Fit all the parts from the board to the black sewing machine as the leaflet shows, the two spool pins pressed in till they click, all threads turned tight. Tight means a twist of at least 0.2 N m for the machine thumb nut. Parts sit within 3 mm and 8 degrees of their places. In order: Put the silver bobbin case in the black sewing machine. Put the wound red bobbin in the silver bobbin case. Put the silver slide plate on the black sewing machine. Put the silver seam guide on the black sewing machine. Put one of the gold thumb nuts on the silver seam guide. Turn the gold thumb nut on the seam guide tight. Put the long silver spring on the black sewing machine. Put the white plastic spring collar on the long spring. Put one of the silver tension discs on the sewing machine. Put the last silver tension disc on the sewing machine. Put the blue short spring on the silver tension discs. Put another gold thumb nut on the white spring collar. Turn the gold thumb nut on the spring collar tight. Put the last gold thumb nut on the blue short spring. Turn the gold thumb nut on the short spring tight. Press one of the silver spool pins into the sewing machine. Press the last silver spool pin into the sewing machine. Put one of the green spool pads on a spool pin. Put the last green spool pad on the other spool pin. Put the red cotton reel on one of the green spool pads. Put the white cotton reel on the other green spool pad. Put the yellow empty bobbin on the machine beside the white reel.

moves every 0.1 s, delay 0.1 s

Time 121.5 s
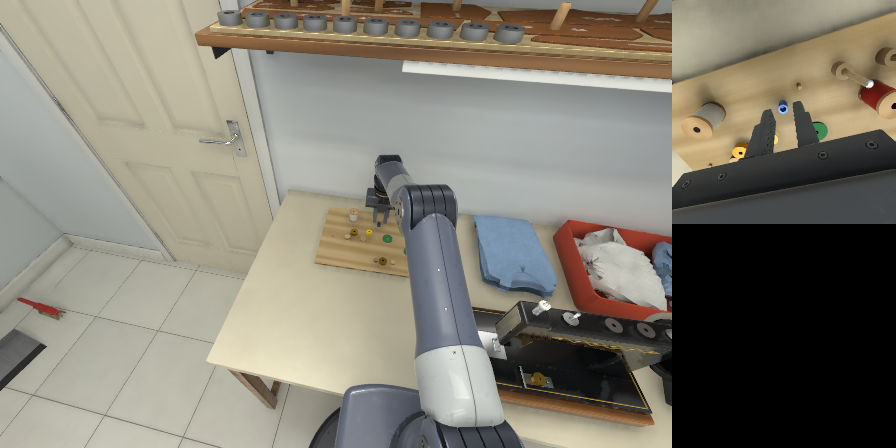C548 R539684418500600500599500483024e542592341

R500507499
hold
hold
R501499499500499500484
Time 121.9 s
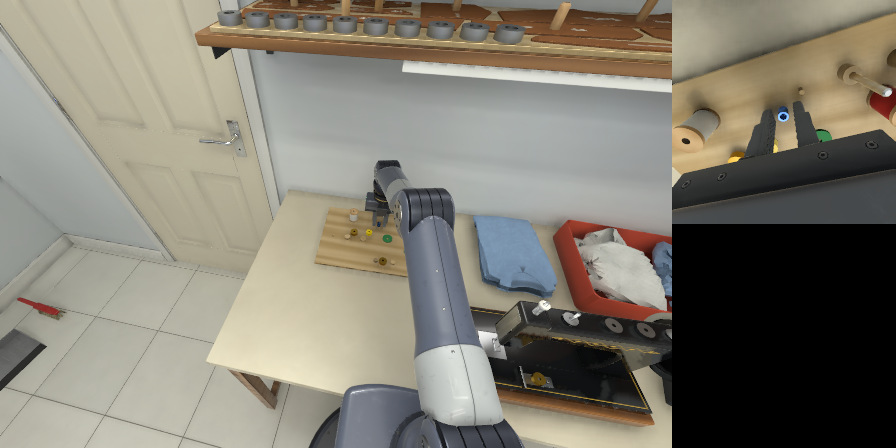C548 R538687418500600500599500483024e541593341

hold
hold
hold
R500497498
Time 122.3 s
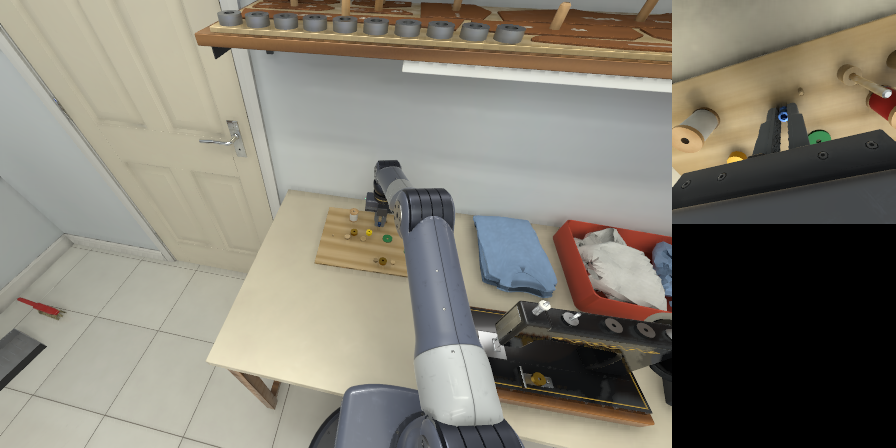C548 R539687418500600500599500484011e541593341

R501487497
R504476494
R513472481
R522474466
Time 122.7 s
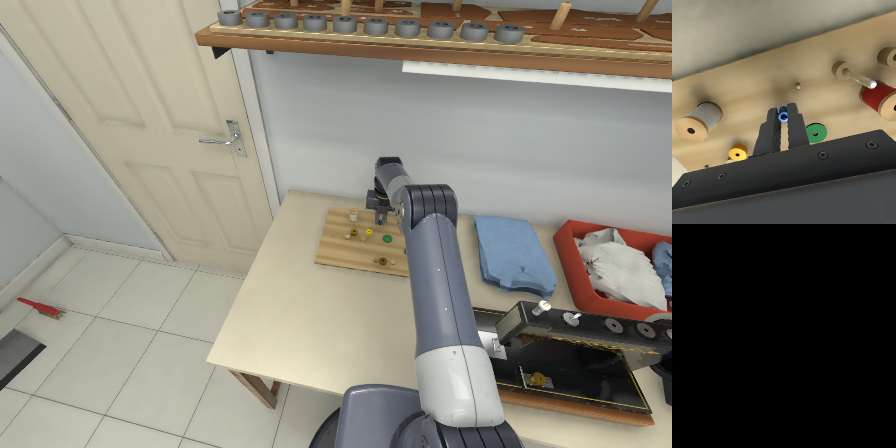C548 R540681416500600500599500484011e543584338

R527475459
R528476459
R528476458
R528476457
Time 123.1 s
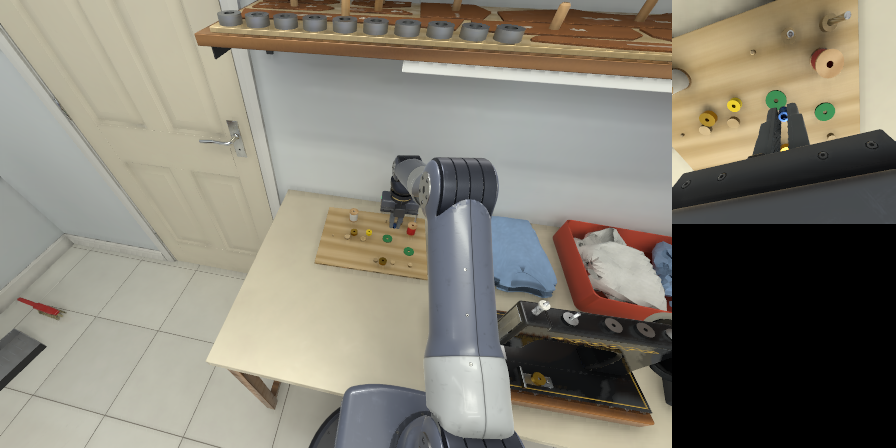C548 R550672402500600500599500484011e547568330

R527476458
R527476459
R528475458
R528475458
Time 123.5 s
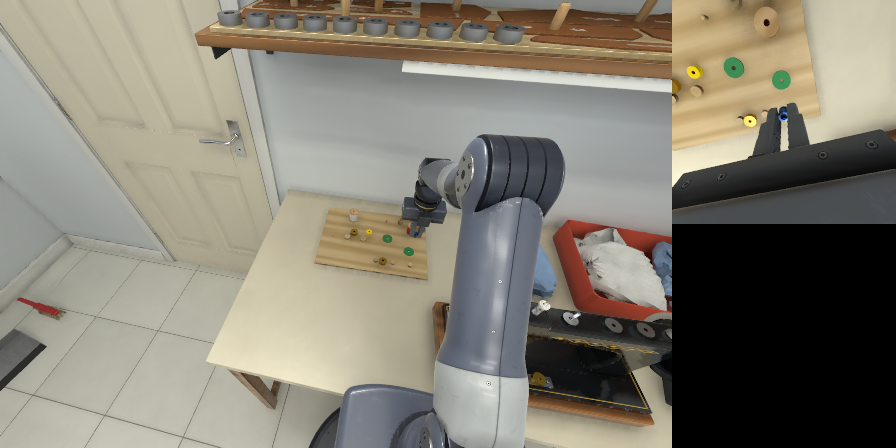C548 R563660382500600500599500484011e554548313

R528475458
R528476458
R527477459
R528476458
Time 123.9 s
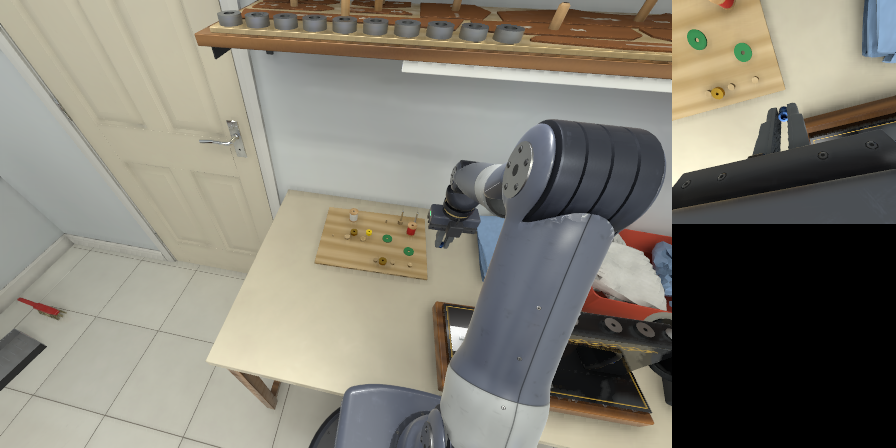C548 R574651367500600500599500484011e557540302

R528476459
R528476459
R528475459
R527475460
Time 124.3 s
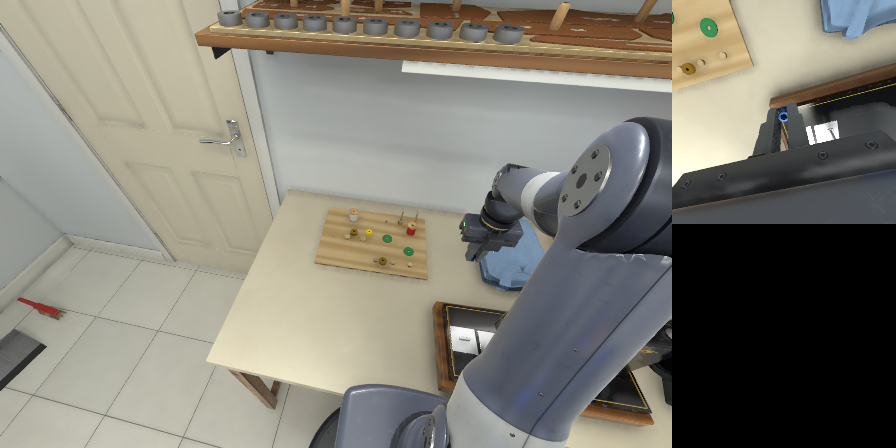C548 R586641349500600500599500484011e558532286

R528475460
R528476460
R530475460
R529477461
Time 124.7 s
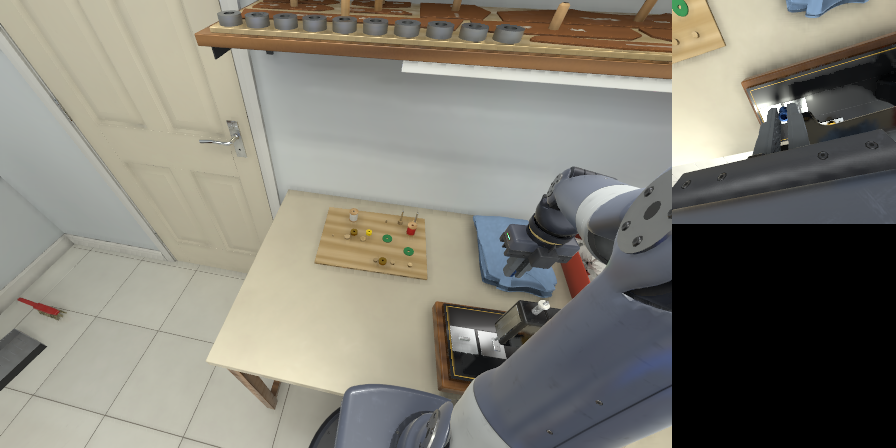C548 R598630331500600500599500484011e557528271

R528480459
R525484460
R519489468
R512495478
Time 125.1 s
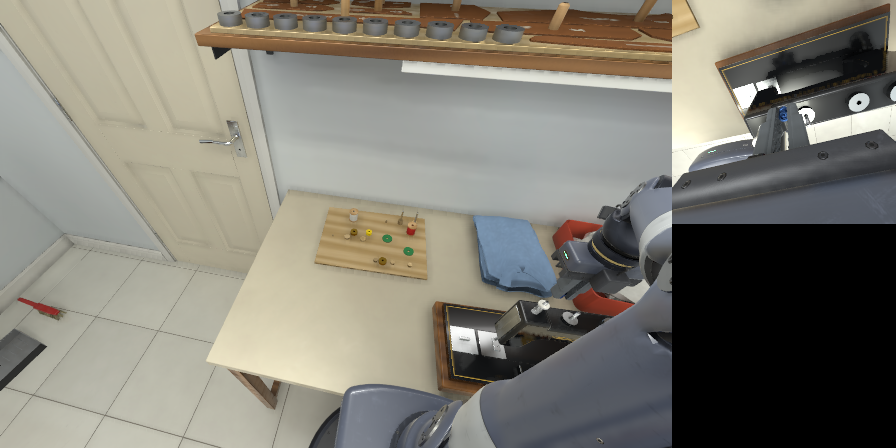C548 R611621313500600501599500484011e553526261

R507498487
R504499494
hold
R501500499
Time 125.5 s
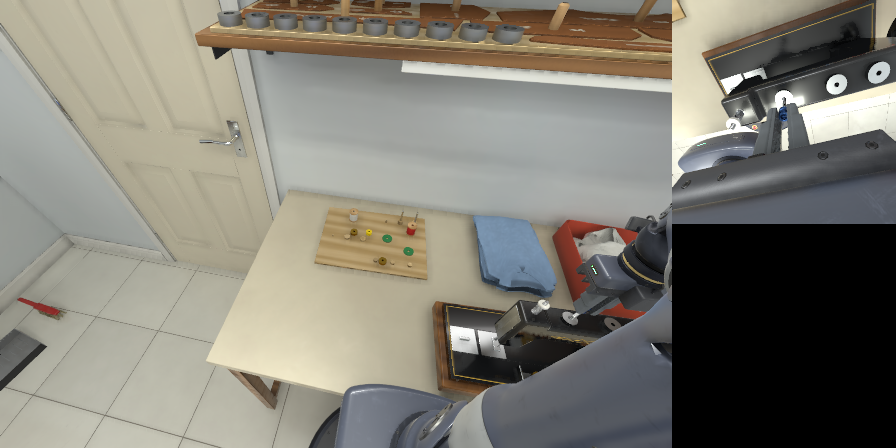C548 R614620308500600500599500484011e553526260

hold
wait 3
R499500501
hold
hold
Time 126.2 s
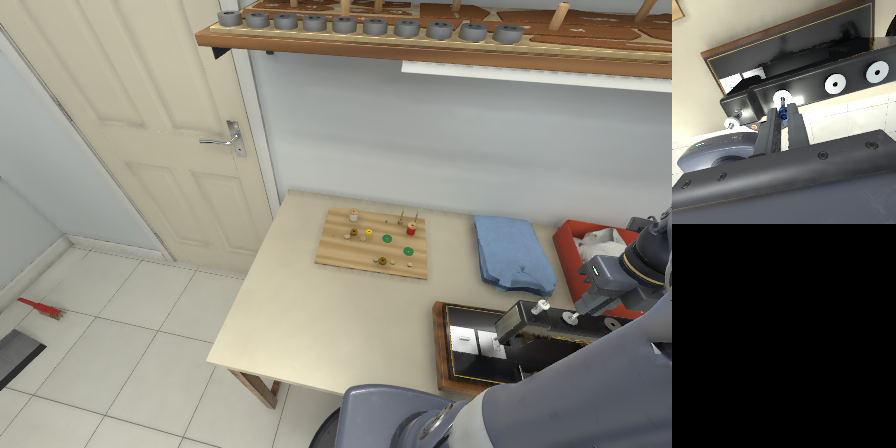C548 R614620308501600500599499484011e553526260

R500500500
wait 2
R500504500500501501500
R500508499
R500507500
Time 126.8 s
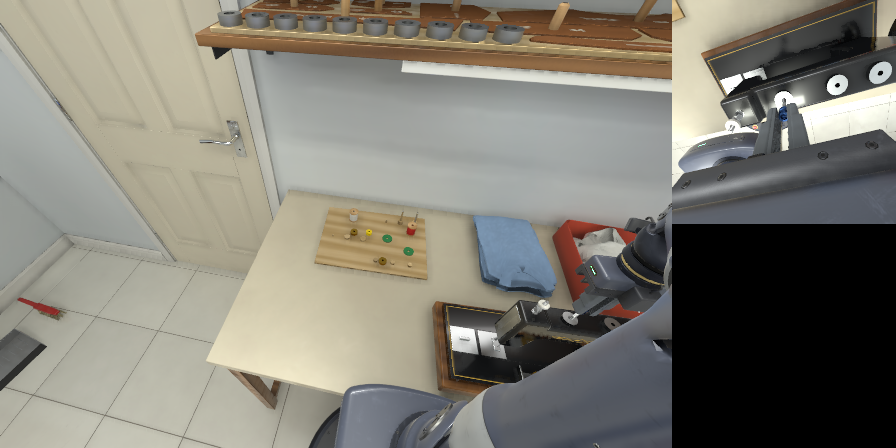C548 R614621308500600500599500483011e553526261

R500505501
R500507501
R500511500
R500513499
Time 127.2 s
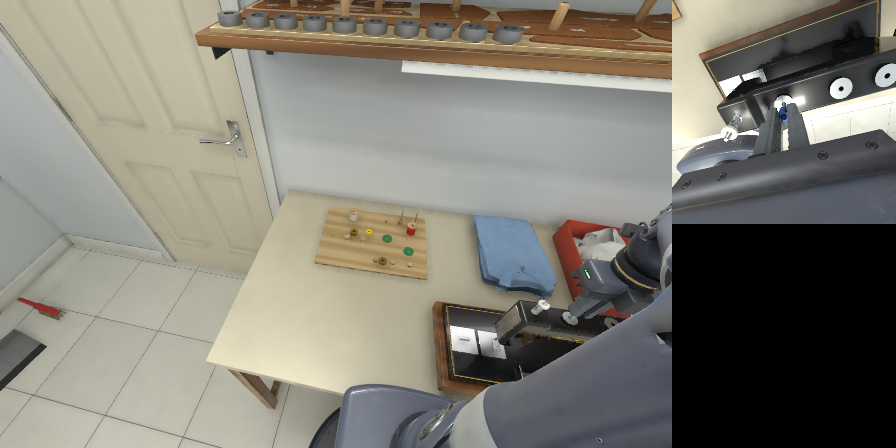C548 R613625308500600500599500483011e555526262

R500513499
R500508500
hold
hold
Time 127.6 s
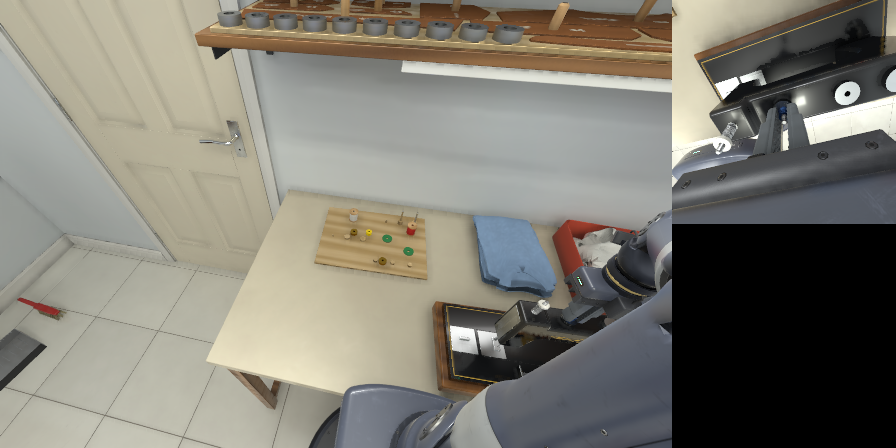C548 R614629308500600500599500483011e557526263

R500501500500500500509
hold
R500500500
hold
R500493500
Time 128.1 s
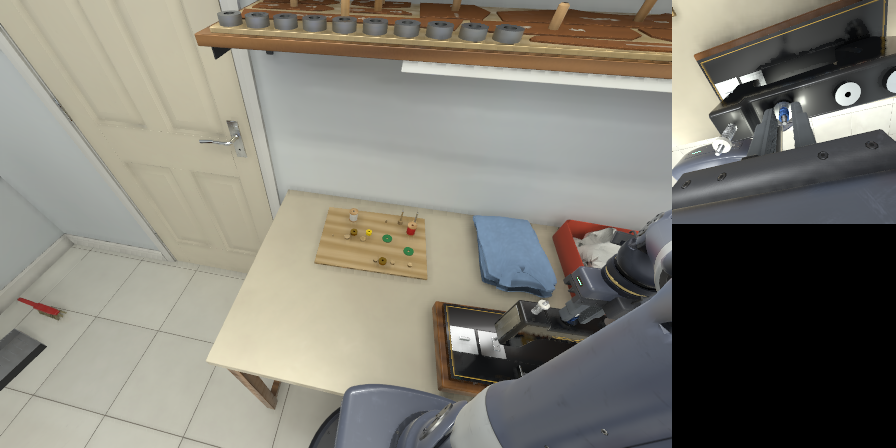C548 R614629308500600500599500483020e557526263

R499482501500499500500
R494479512500496500500
R485487529500491500500
R475498540500487500517
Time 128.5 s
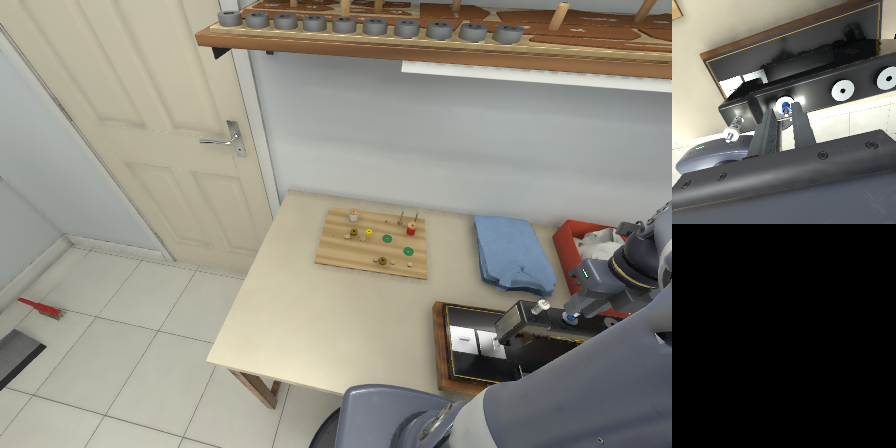C548 R613623310500600500599500486020e555526262

R468507539500486500500
R463514535500486500500
R462522528500486501500
R462528524501485501500
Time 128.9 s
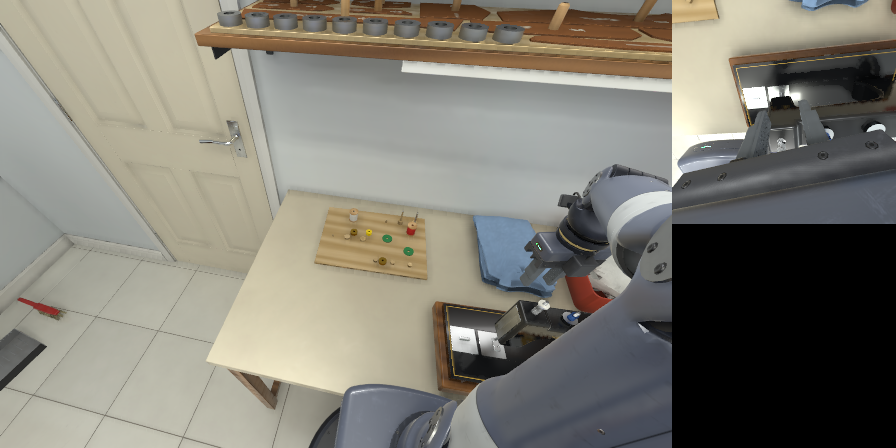C548 R599625326500600499600500506037e554527267

R463531524501485500500
R464532526500485500500
R466531527500486501500
R466531528501486501500
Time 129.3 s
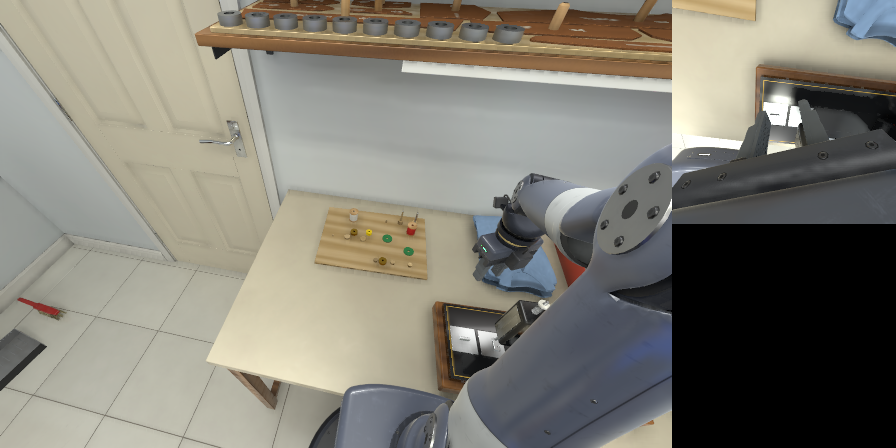C548 R583638337500600499596500528037e555529276

R467531528501486501500
R467531529500485500500
R468530530500485500500
R468529530501486501500
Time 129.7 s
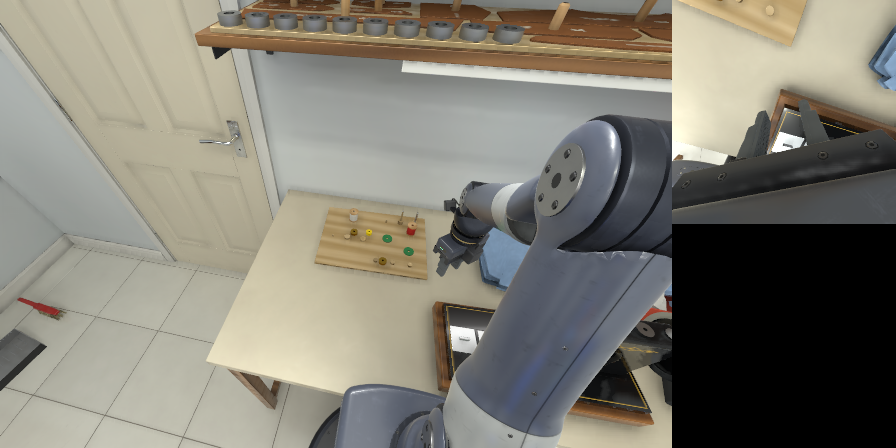C548 R569652350500600499588500548037e554534291

R467529531501486501500
R467529531501486500500
R468528530501486500500
R469528529501486501500
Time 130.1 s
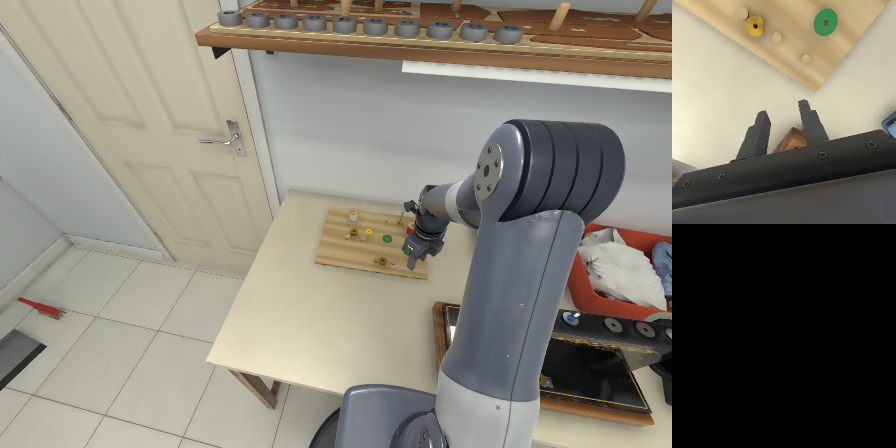C548 R554665363500600499576500566037e549543307

R469528529500486501500
R473524525500488500500
R479518519501491500500
R487511511501494500500
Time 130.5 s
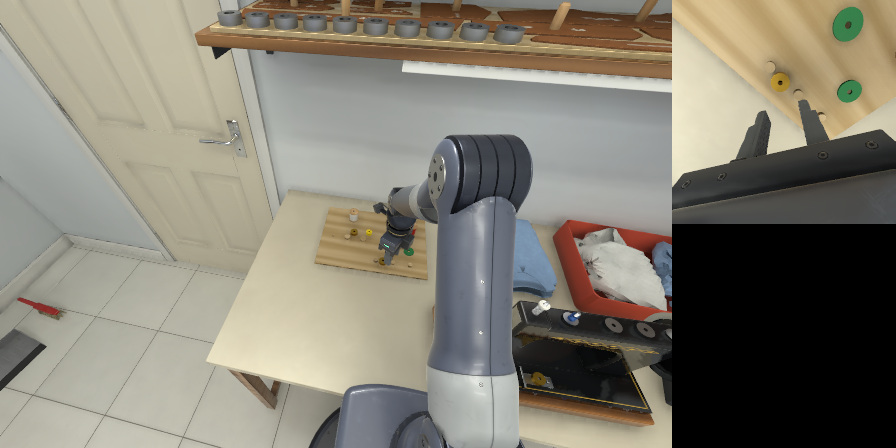C548 R540678376500600499559501580037e541556322

R495504504
hold
hold
hold
hold
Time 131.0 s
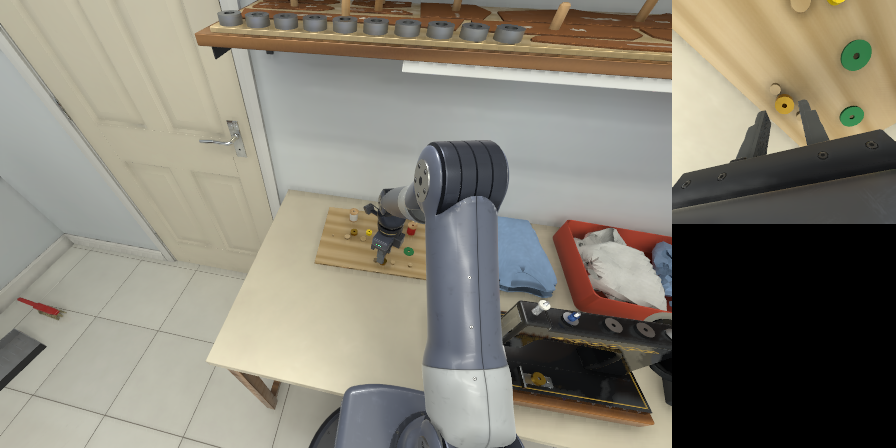C548 R537680378500600500557500583037e541557323

hold
R502498498
hold
hold
hold
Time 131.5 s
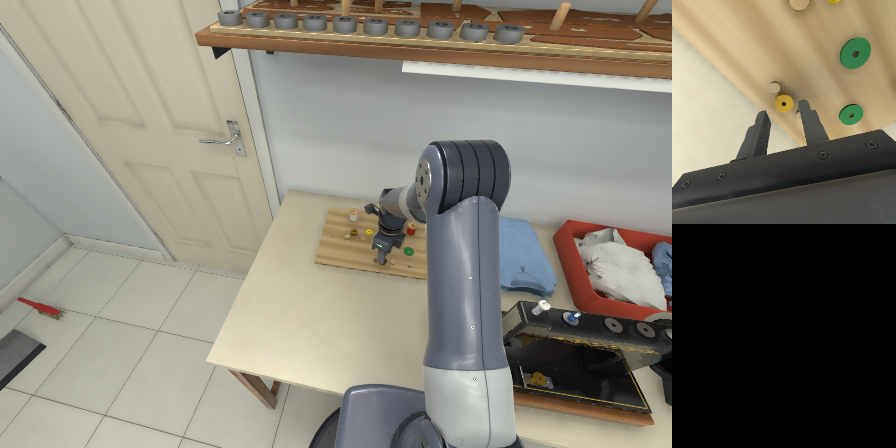C548 R538679378500600500557500582037e541557322

R500507499
R500515499501500501500
R500518500
R501515500
R500508499
